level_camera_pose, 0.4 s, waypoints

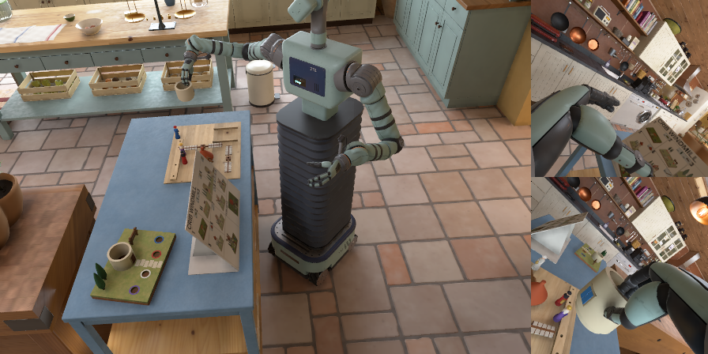R -437 988 1734, -12 91 -39, -28 -41 -87, 7, tips 13 29 104, 17 49 105, 4 48 105. L 98 988 1062, -100 10 3, 3 3 100, 81, tips 13 10 103, 18 -89 104, 3 -89 105. Base. Camera 2134, -4 68 73, 100 6 0
R391747683488591461472459413007t500500500i500500500m500500500 L524747515400510503503503600081t500500500i500500500m500500500 B500500500

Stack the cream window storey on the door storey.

R391747682488591461472459413000t501509497i500494498m500497499 L525748514400509503503502600081 B568583528
